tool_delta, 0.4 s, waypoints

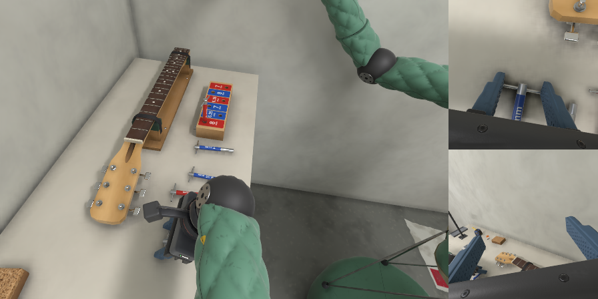R 30 67 723, -82 7 -56, -56 1 83, 110. L -81 511 204, -52 85 7, 13 0 99, 50. Camera 527, 6 74 67, 100 -8 0

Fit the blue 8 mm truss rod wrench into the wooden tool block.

R500500500500500500500 L510501469500496500497
